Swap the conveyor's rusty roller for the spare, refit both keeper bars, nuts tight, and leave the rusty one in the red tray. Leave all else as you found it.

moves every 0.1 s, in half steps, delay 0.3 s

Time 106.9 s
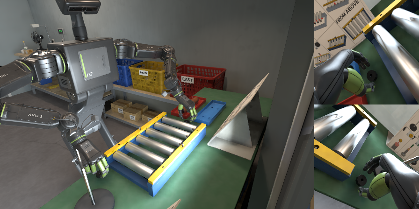C525 R433632382500600500579500438044t515517624i524576625m506576625r490540566l478539559e354545369 L533633473500600500420500560044t515482624i524424625m507423626r490460566l479461560e513553560

hold
Rt500506500i500495500m500495500 Lt500496500i500504500m500506499
R500498503
Ri500495500m500495500 Lt500496500i500504500m500505500
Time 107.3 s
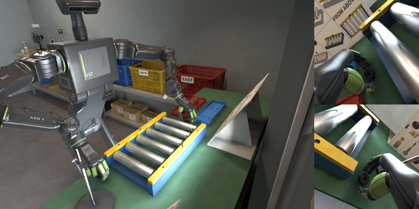C525 R433635382500600499579500438044t515517624i524576625m506576625r490540566l478539559e354547369 L533635474500600500420500560044t515482624i524424625m507423626r490460566l479461560e513555559

Rt500504500i500495500m500495500 Lt500497500i500504500m500504500
Rt500504500i500495500m500495500 Lt500497500i500504500m500504500
Rt500504500i500495500m500495500 Lt500497500i500504500m500505500
Rt500504500i500495500m500495500 Lt500497500i500504500m500504500
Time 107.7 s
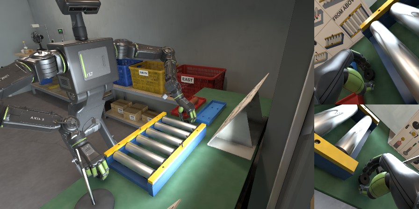C525 R433635382500600499579500438034t515523624i524572625m506571625r490540566l478539559e355547369 L533635474500600500420500560035t515479624i524428625m507429625r490460566l479461560e513555559

Rt500501500i500499500m500499500 Lt500497500i500504500m500504500
Rt500507498i499497499m500498499r500500499l500500499 Lt499501500i500504500m500499500
Rt501513496i499495498m500495497r500500497l501500497 Lt500499500i500499500m500501500
Rt501516496i499493498m500493497 Lt500493499i500501500m500503499r500500499l500500499
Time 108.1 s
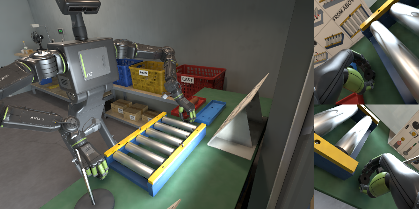C525 R433635382500600499579500438026t515525625i524567626m506566626r490540566l478539559e355547369 L533635473500600500420500560028t516476624i524433625m507434625r490460566l479461560e513555559

Ri499492498r500500497l501501497 Lt501486497i499504499m499506498r500500497l501500497
Rm500493498r500500497l501501497 Lt501489498
Rr500500497 Lt501489498i499506499m500507498r500500497l501499497
Rr500500497l500500498 Lr500500497l501500497
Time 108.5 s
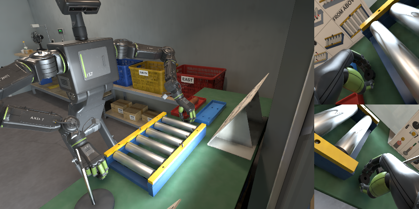C525 R433635382500600499579500438024t515527624i524566625m506566625r490540564l479539557e355547369 L533635473500600500420500560027t515476624i524434625m507434625r490460566l479461560e513555559

Lr500500497l501500498
Rt502515496i499492498r500501497l500500498 Lr500500497l500500498
R498494501 L498496501
R498478501 L498478501r500499497l500500498
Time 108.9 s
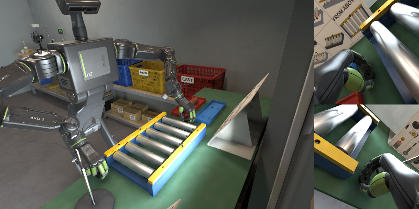C525 R433635382500600499579500438023t515527624i524566625m506566625r490540560l479540554e355547369 L533635473500600500420500560024t516474624i524435626m507435625r490460561l479461555e513555559

R500456500r499501499l500501499 L498458501
R498434501 L498436501r500499498l500499498e503466510
R498418501 L498422501
R501404502500494500500r500501499l500501499 L497408500t500488497i499506498r500499499
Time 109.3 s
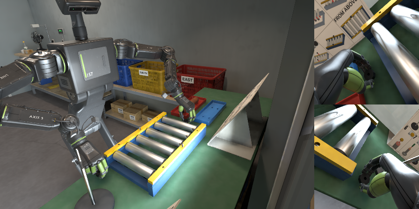C525 R433632382500600500579500438023t515527624i524566625m506565625r490541557l479540552e354546369 L533633473500600500420500560024t515474624i524435626m507435625r490460558l479461553e513554559

R506400511500488500500 L497404492l500499499
R525422539500486500500 L490422464t501487496m499507497r499499499
R544454567501486502500 L486446433501502502500t501486496r499499499l500499499
R558480582501484502500e606480474 L484474409t501485496m499508497r499499499e529494410
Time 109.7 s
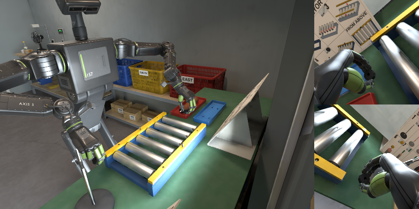C525 R433614383500600500580500441023t515527624i524566625m506565625r490542557l478541551e347540371 L533615473501600500420501560024t515474624i523435625m507435625r490459557l478460552e513547563

R560494588500484500500e623482479 L482492401
R560498592500486500500 L478498396r500499500
R558500592500486500500 L477498401
R555498591500486500500 L476496403499502498500
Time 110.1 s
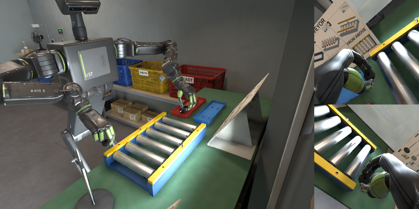C525 R443606397500600500587500450023t515527624i524566625m506565625r490542556l478541551e357536368 L530606458500600501421499561024t515474624i523435625m506435625r490458556l478458551e517544552

R555498591500486500500e620506519 L476496400i499507498
R554498584502486499500e612502528 L477498401e489504397
R550498575502488499500e597502531 L479498403t501485496e483502402
R544498567500490500500 L481496409e478502409
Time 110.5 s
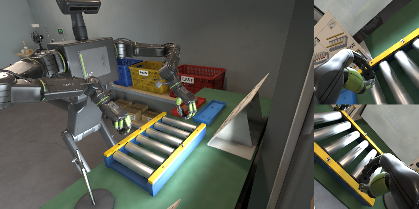C525 R455606414499600499591501458023t515527624i524566625m506565625r490542556l478541551e385537367 L526606439500600501421499561024t515474624i523435625m506435625r490457556l478458551e519546530

R535502559500492500500 L480498417e474504417
R526510548 L482498428
R521518534 L485502438
R512524519 L488512454
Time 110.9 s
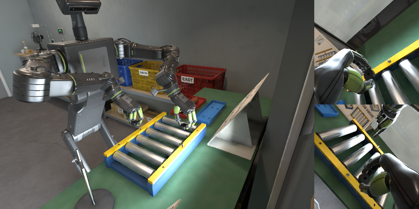C525 R467606431499600500594501467023t515527624i524566625m506565625r490542556l478541551e407537373 L521606416500600501421499561024t515474624i523435625m506435625r490457556l478458551e516546509

R503522508 L490518467
R497512502 L495522484
L498520494499502498500
R498498501 L500512503
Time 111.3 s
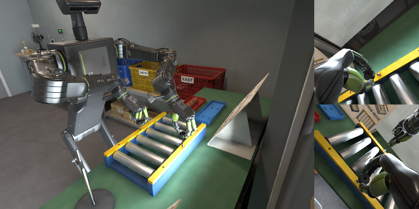C525 R471610437499600500595501468023t515527624i524566625m506565625r490542556l478541551e416541378 L518608403500600501421499561024t515474624i523435625m506435625r490457556l478458551e510548495

hold
hold
hold
R498504501 L499502498
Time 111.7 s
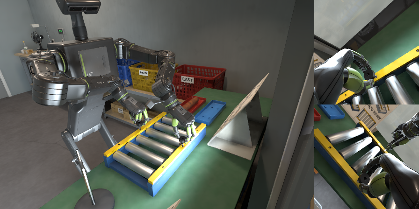C525 R471612437499600500595501468023t515527624i524566625m506565625r490542556l478541551e416543379 L518612402500600500422500562024t515474624i523435625m506435625r490457556l478458551e508551493

R497508500 L499506498
R497508500 L497508500
R498508501 L498506501
R497508502 L498508501
R498508504 L500508503
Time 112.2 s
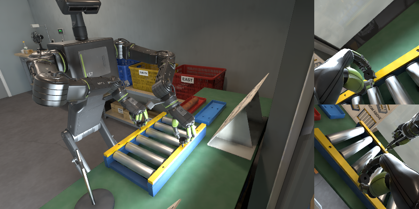C525 R471613437499600500595500468023t515527624i524566625m506565625r490542556l478541551e416543379 L518613401500600500422500562024t515474624i523435625m506435625r490457556l478458551e508551493

R498504501
hold
R500498500 L498498501
hold
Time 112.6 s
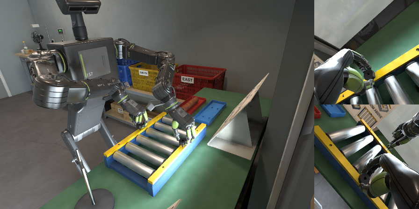C525 R471615437499600500595501468023t515527624i524566625m506565625r490542556l478541551e416545379 L518615401500600500422500562024t515474624i523435625m506435625r490457556l478458551e508552493

hold
R498500501 L498500501
R498504501 L498502501
R498506501 L498504501
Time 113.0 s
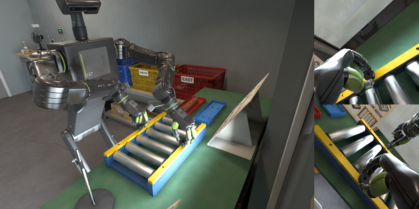C525 R471615437499600500595501468023t515527624i524566625m506565625r490542556l478541551e416545379 L518615401500600500422500562024t515474624i523435625m506436625r490457556l478458551e508553493

R500504503500504500500 L498504501500504500500
R500502500500528500500e522510516 L500502503500528500500e508498514
R500502500500556500500 L500500503500556500500
R501500502498568501500 L500500503498568501500
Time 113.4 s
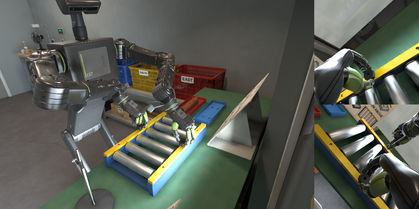C525 R471616437499600500595501468023t516527624i524566625m506565625r490542556l478541551e416546379 L518616401500600500422500562024t515474624i523436625m506436625r490457556l478458551e508553493

R501500502498570501500e543536543 L500502503501570502500
R500502500498570501500 L500502503500570500500
R500502500500566500500 L500502503500564500500t499484496m501507497
R500500500500544500500 L500500503498542501500
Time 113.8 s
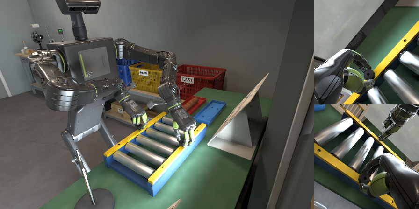C525 R471616437500600500579500439023t515527624i524565625m506565625r490542556l478541551e422551384 L518616401500600500447500584024t516474624i523435625m505436625r490457556l478458551e511552498

Rt504516496r500501499
hold
hold
Rt502509498i499496499m500497499 Lt500491498i500504499m500504499
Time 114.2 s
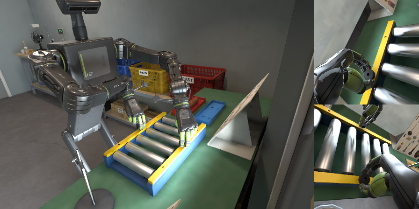C525 R471616437500600500546501411023t514527624i524565625m506565625r490542556l478541551e428558392 L518616401500600500487501599024t516474624i523435625m506436625r490457556l478458551e512553500

Rt500501500i500499500m500499500 Lt500499500i500501500m500501500
Rt499498500i500502500m500502500 Lt500502500i500498500m500498500
Rt500497500i500504500m500504500 L498500501t500504500i499496500m500496500
Rt500492500i500510500m500511500r500499502l500499501 Lt500509500i500490500m500489500r500501502l500501501
Rt501490499i500510500m500511500r500497503l501498505 Lt500509500i500488500m500489500r500503503l500501503
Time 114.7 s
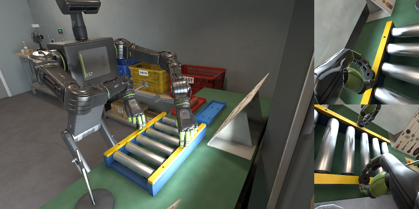C525 R471616437500600500545500411024t514526624i524565625m506565625r490543556l478541551e428558392 L518616401500600499488501599025t516475624i524435625m507435625r490457556l478458551e512553500

Rt501494500r500498506l500499504 Lt500505500i500492500r500502506l501502506
Rr500499504l501498504 Li500497500m500498500r500500504l500500504
Rl500499504 Lr500500503l500500502
Rr500500502l501500504 Li500501500r500500502l500500502
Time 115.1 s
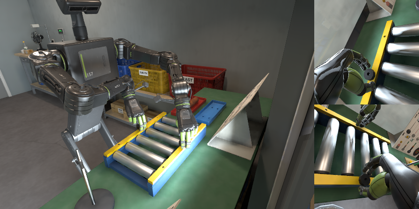C525 R471616437500600500545500411041t514518624i524574625m506574625r490541557l478540552e428558392 L518617401500600500488500599043t515483624i524425625m507425625r490458558l478459552e512553500

R497498500500488500500t500501500r500500502 L498498501500488500500r500500502
R498498501500460500500r500500502e486472475 L498500501502460499500r500500502e495514496
R497498500500438500500r500500502l500500501 L496498501502438499500r500500502l501500502e488536494
R497498500499424498500r500500502 L494498499500424500500e481544485
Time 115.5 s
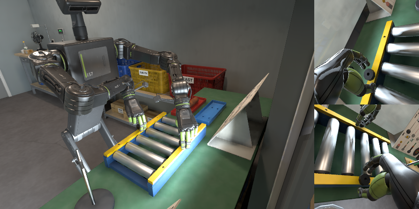C525 R471616437500600500545500411047t515516624i524577625m506577625r490540562l478539558e428558392 L518616401500600499488501599047t515484624i524422625m507423625r490459562l478460556e512553500

R496498501502410499500r500500502 L497496500499408498500r500500502
R496496501502416499500e444460453 L497496500499416498500l500501501
R497496500500454497500 L498494497499454498500
hold
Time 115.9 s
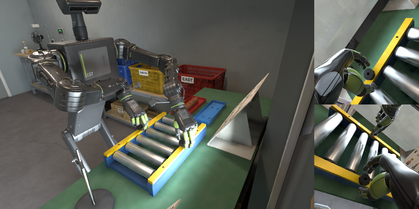C525 R471617437499600499576500435046t515516624i524577625m506577625r490540565l479539559e423551385 L518617402500600500450499587046t515484624i523423625m507423625r490459565l479460559e510559499

L501500504500498500500
hold
hold
R498498501500500500500
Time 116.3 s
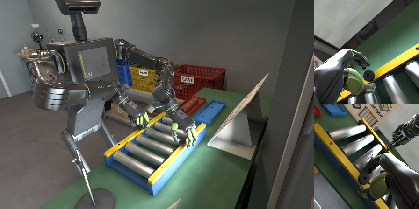C525 R471617437500600499595500469046t515516624i524577625m506577625r490540566l479539560e416546379 L518616401500600500421500562046t515484624i523423625m507423625r490459566l478461560e506561494

hold
L496496501
R498498501
hold
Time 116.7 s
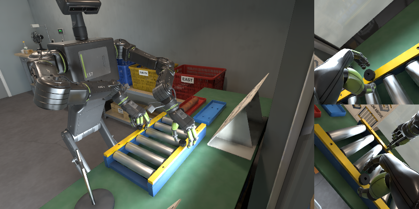C525 R471617437500600500595500469046t515516624i524577625m506577625r490540566l479539560e416546379 L518617401500600500421500562046t515484624i523423625m507423625r490459566l478461560e506561494

L498498501
hold
R501498502
R512500499 L509500496
R523500497 L519500488
R529500508 L529500495
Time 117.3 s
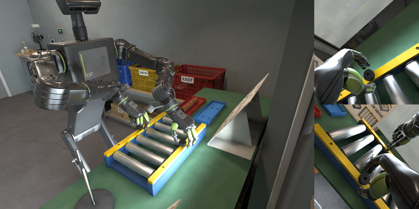C525 R471617437500600500595500469046t515516624i524577625m506577625r490540566l479539560e416546379 L518616401500600500421500562046t515484624i523423625m507423625r490459566l478461560e506561494

R532498518 L535498506
R540498512500500500500t502506500e526492518 L542498503t499494500
R545498496t503509500 L543500487t498490500
R537498476t501511499 L528500468t500486500
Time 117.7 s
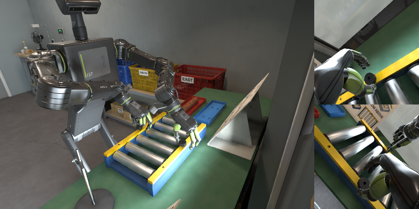C525 R475617437500600500595500469051t513511624i524577625m506577625r490540566l479539560e417546380 L521617399500600500421500562051t516489624i523423625m507423625r490459566l478461560e505561492

R521500461t498512499 L506498458t503486500
R493498458t496508499 L479496463t505490499
R470498467t496502500 L459494476t506495500
R457496490t497497500 L456494501t504500500
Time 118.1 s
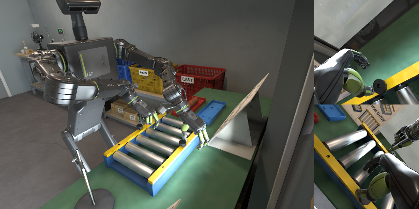C525 R483617438499600500595501469048t519514625i524577625m506577625r490540566l479539560e421545382 L529617398500600500421500562049t511487624i523423625m507423625r490459566l478461560e503560489

R457498510t499494500 L459496522t502504501
R466500528t500491501 L479498539t499507501
R482500542t502489501e520506513 L498500544t497508500e523500533
R502500546t505490502e533506523 L519500538t495509500
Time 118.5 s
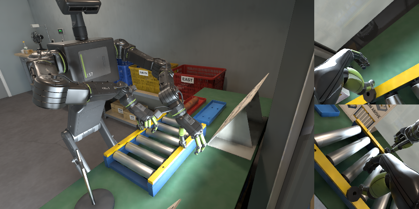C525 R479617430500600500595500468037t514525623i524577625m506577625r490540566l479539560e415544378 L523617392500600500421500562038t517476624i523423625m507423625r490459566l478461560e501560485

R523498540t509495501e535506526 L538500529t491507500
R539498521t509500501e526498518 L547500509t490501500
R544498499t508505500 L546500488t491495500
R535500476t504508500 L526500468t495491500
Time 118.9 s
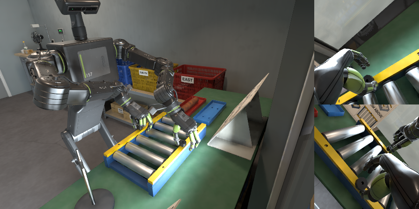C525 R475617436500600500595500469050t509512624i524577625m506577625r490540566l479539560e417546380 L520617398500600499421500562047t522485624i523423625m507423625r490459566l478461560e505560492

R519498463t500510500 L506496458t500490500
R495498461t496510500 L481496465t503492500
R475498467t493507500 L462494476t506494500
R459500483t491502500 L452496496t508499500
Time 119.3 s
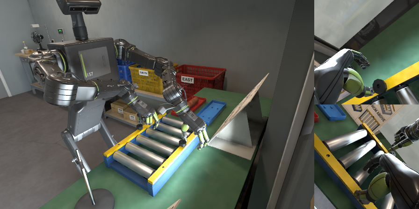C525 R482617438499600500595501469054t521509625i524577625m506577625r490540566l479539560e421546382 L529618398500600500421500561051t509489624i523423625m507423625r490459566l478461560e504560489

R452502504t490495500 L452498516t509505501
R459502526t492490501e500504500 L468502534t507511502
R474502542t497486501 L490504546t502515502
R501500544t502486501 L516502543t497515501
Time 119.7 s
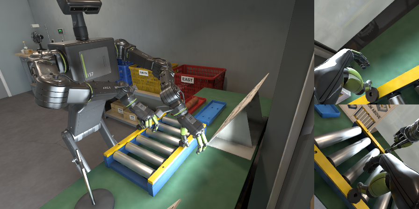C525 R480617431500600500595500468035t519527623i524577625m506577625r490540566l479539560e415545378 L524617392500600500421500562034t511472622i523423625m507423625r490459566l478461560e501560486

R524500542t507490501 L537502532t494512501
R540498522t510496501 L546502510t491506500
R544498499t510503501 L544502489t491498500
R536498475t507509501 L527500469t493491500
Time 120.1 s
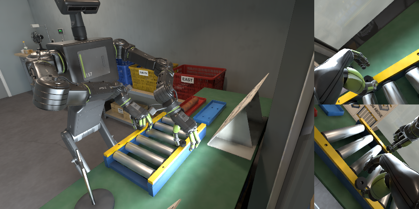C525 R474617435500600500595500468044t506518623i524577625m506577625r490540566l479539560e417546380 L520617397500600499422500562043t523481624i523423625m507423625r490459566l478461560e505561492

R521498461t502512500e486490488 L507498460t498487500
R497498460t497513500e477490483 L482498463t503485500
R475500464t493509499e471490479 L462496473t508487501
R458502482t491503500 L450498493t511494501e499500496
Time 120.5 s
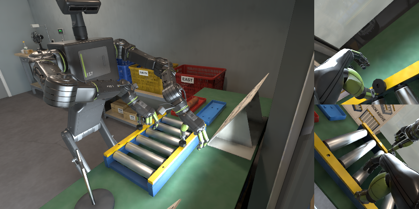C525 R482617438499600500595501469057t521505624i524577625m506577625r490540566l479539560e420547382 L528618398500600500421500561058t509496624i523423625m507423625r490459566l478461560e503560489

R452502504t490497500 L449500516t511501501e513502513
R459502526t492490501 L467500536t509510502
R474502542t496486502 L490502546t503513502
R500500546t501485502 L517502542t498514502
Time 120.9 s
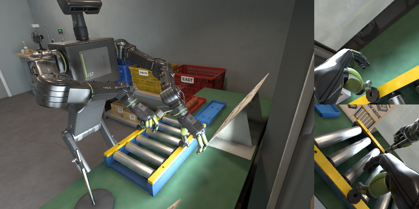C525 R481617431500600500595500468037t522525623i524577625m506577625r490540566l479539560e415544378 L526617393500600500421500562037t508474623i523423625m507423625r490459566l478461560e501560485

R523500543t507489502 L536502530t495512501
R540500522t510496501 L546502510t492507500
R546500500t511503501 L547502489t491499500
R537498476t508509500 L531502471502500499500t490490500
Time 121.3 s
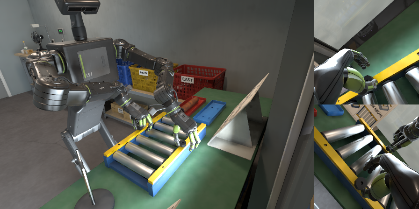C525 R474617436500600499595500469047t505515624i524577625m506577625r490540566l479539560e417546380 L520617398500600499422500562044t525482624i523423625m507423625r490459566l478461560e505560492

R521498461t503513500 L512500460t493481500
R500498457t498513499e474488479 L485498461t501479500
R477500463t494510499e471488479 L464496472t508482500
R458500482t491504500 L452496494t510491500
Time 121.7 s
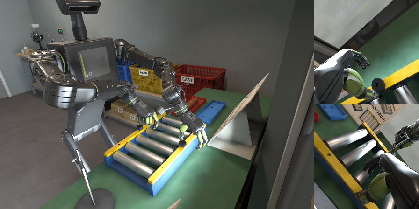C525 R481618439499600500595501469058t518504625i524577625m506577625r490540566l479539560e420547382 L527618399499600500421499562064t514502624i523423625m507423625r490459566l478461560e503560489

R451500505t490498501 L451496515t510499501
R458500527t491491501 L467498536t508507502
R472502542t496486502 L485502547t504513502
R478500540t501485502 L493502546t499515502
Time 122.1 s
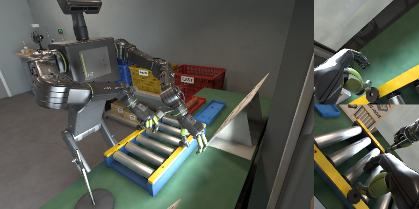C525 R480617431500600500595500468035t520527623i524577625m506577625r490540566l479539560e415545378 L524618392500600500422500562034t510471622i523423625m507423625r490459566l478461560e501560485

R478494527t506489502 L491500537t494515502e514498522
R484494512t506495501 L494498522t492511501
Rt503501500 L495496506t495504500
Rt502504499 Lt497499500
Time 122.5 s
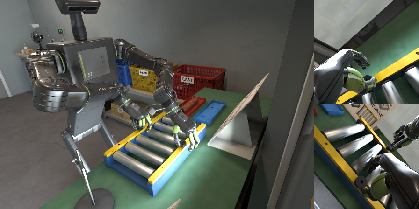C525 R473618436500600500595500469045t509517624i524577625m506577625r490540566l479539560e415547379 L519617398500600500422500562040t523478624i523423625m507423625r490459566l478461560e505561492

Lt499497500
Rt501502500 Lt500497500
hold
L500498503
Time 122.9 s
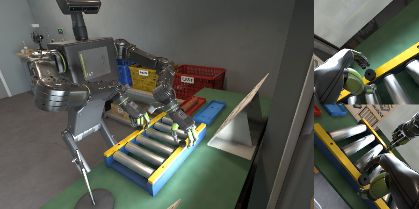C525 R471617437500600500595500469048t514514625i524577625m506577625r490540566l479539560e415547379 L518617402500600500421500562049t515487624i523423625m507423625r490459566l478461560e506560494

R499498506
L500498503
hold
hold
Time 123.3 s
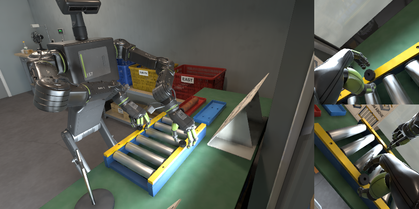C525 R471617437500600500595500469046t515516624i524577625m506577625r490540566l479539560e415547379 L518617401500600500421500562046t515484624i523423625m507423625r490459566l478461560e506560494

L508500494
L519502488
L526500495
L535498506
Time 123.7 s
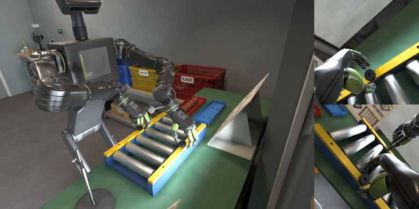C525 R471617438500600500595500469046t515516624i524577625m506577625r490540566l479539560e416548379 L519617401500600500421500562046t515484624i523423625m507423625r490459566l478461560e506560494

L542498498t499494500
L539498482t499491500
L523498467t501488500
L500498460t504488499
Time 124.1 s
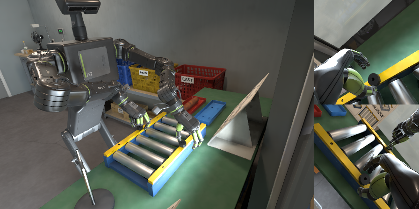C525 R471617438500600500595500469046t515516624i524577625m506577625r490540566l479539560e416548379 L524618400499600501421499562054t515492625i523423625m507423625r490459566l478461560e506560493

L476496465t505491499
L460496480t506496500
L458496504t505501500
L463498524t503506501
